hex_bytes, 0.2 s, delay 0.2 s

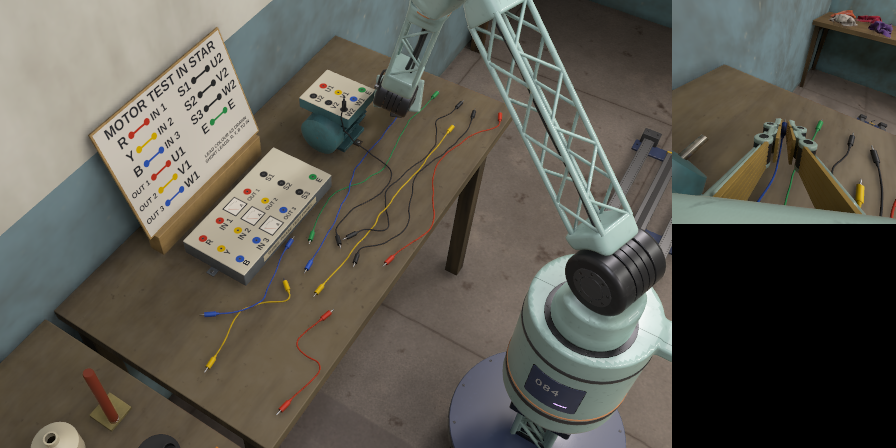R 180 1423 1595, 14 64 75, 98 0 -18, 10. Base. Camera 2281, 0 78 62, 100 1 0

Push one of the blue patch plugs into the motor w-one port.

8BE77865F72F7898B4FFF800800800
